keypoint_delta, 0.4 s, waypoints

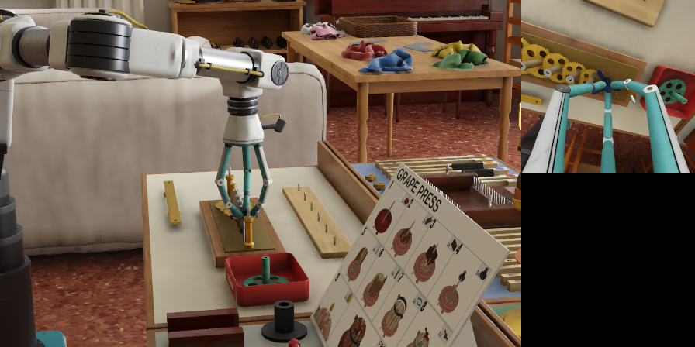R -39 528 1662, 0 100 0, -8 0 -100, 10, tips 0 -11 199, 10 6 199, -10 5 200. Camera 616, 0 26 97, 100 2 0

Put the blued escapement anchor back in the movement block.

R500500500501500506500500495t500497500i503501500m498501500
